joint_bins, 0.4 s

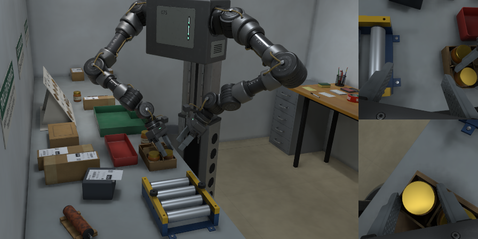R joints 50 7 -107 91 -32 -22 -130, 293 106 871, -12 56 -82, 98 22 0, 55. L joints 58 62 -115 128 -4 -37 -115, 367 232 975, 40 -43 -81, -74 -67 0, 74. Torso joints 946. Base. Camera 1436 1001 1570, -76 -55 -35, -60 80 4

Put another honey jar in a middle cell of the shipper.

132 129 131 138 122 123 136 129 127 133 127 133 126 135 115 171 128 128 128 128
